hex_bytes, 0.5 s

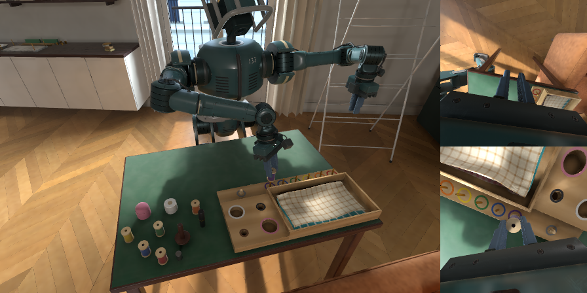R 162 579 616, 18 97 -16, -66 0 -75, 26. L 516 482 857, 1 100 -1, 23 -1 -97, 16. Base. Camera 666, -2 61 80, 100 3 0

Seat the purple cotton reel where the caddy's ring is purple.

7E57F4876800800800C85800800800800800800DAE800800800
